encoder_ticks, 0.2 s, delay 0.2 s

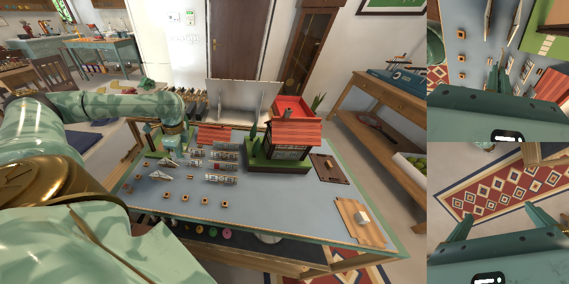R joints 50 133 -51 131 -91 84 -128, 230 -489 244, 1 -1 -100, 95 33 0, 110. L joints 99 88 -99 127 117 -101 11, 351 394 136, 1 0 -100, 86 51 1, 3. Torso joints 319. Base. Head 39 42. Camera 138 53 542, 58 47 -67, 63 -77 0
2618,3559,1470,3539,1015,3000,594,110,3178,3051,925,3493,3374,903,2168,3,319,0,0,2048,2495,2525

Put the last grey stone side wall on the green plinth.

2618,3559,1470,3540,1015,3001,594,110,3221,3118,1010,3375,3517,743,2066,0,319,0,0,2048,2495,2525
